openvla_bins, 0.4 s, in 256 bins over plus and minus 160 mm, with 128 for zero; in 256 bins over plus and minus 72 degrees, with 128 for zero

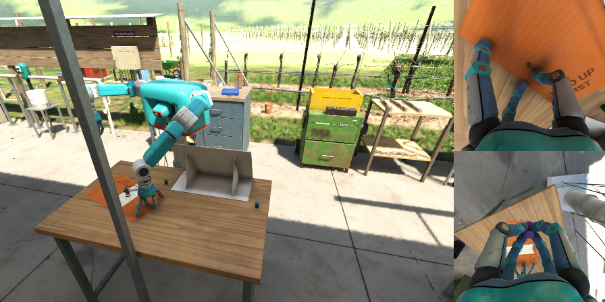R -739 -100 1286, 1 88 48, 99 -7 10, 12, tips 0 -12 123, 12 0 123, 0 13 123, -14 0 123. L -372 264 1095, 1 88 48, -87 -23 44, 16, tips 0 14 122, 77 0 122, 0 -15 123, -75 0 122. Base. Camera 762, -1 -88 -48

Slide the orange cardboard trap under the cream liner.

168 189 111 128 132 130 1 128 128 128 128 128 128 128 128 128 128 128 128 83 115 152 128 139 134 2 128 128 128 128 128 128 128 128 128 128 128 128 128 128 128
